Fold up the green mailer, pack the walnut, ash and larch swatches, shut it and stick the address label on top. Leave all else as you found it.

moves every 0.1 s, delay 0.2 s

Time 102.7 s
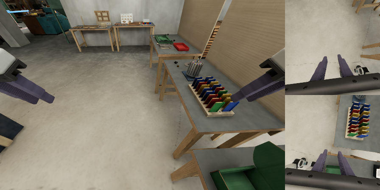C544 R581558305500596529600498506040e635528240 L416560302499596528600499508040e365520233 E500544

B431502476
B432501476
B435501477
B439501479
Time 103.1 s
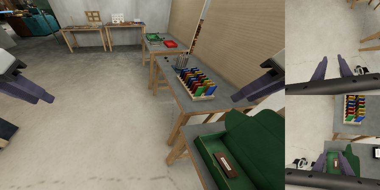C544 R581558305500596529600498506040e635528240 L416560302499596528600499508040e365520233 E500544

B444501481
B450501482
B457501484
B464501487
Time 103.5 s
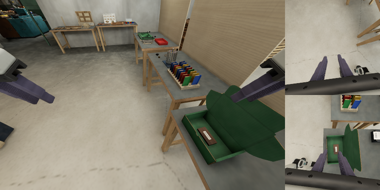C544 R581558305500596529600498506040e635528242 L416560303499596528600499508040e365520234 E500544

B472500491
B481500494
B490500496
hold
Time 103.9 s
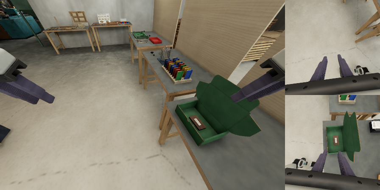C544 R581558305500596529600498506040e635528244 L416560303499596528600499508040e365520235 E500544

hold
hold
hold
hold
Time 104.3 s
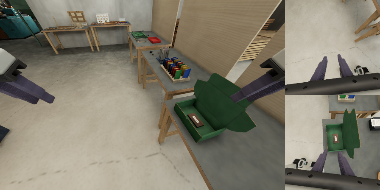C544 R581558305500596529600498506040e634528245 L416560302499596528600499508040e365520235 E500544

E494500
E475500
E445500
E412500
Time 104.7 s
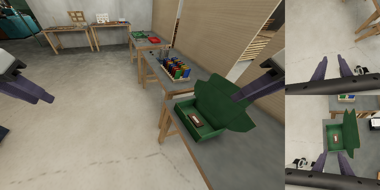C544 R580558306500596529600498507040e634528247 L415560301499596528600499509040e365520234 E499544

E383501
E362501
E352501
E353500
